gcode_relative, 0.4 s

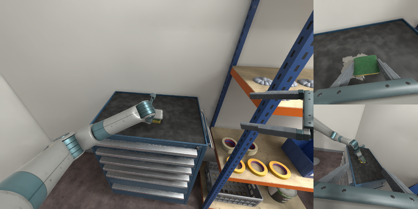R 522 -248 301, 51 77 -39, 86 -43 28, 128. L 755 114 25, 68 -3 -73, -4 -100 0, 86. Camera 142 11 572, 80 11 -59, 14 -99 0

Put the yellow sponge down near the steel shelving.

T1 G91 G1 X0.1 Y0.7 Z0.0
T2 G91 G1 X-49.6 Y1.2 Z17.5 A0.0 B0.0 C0.0 S85.0
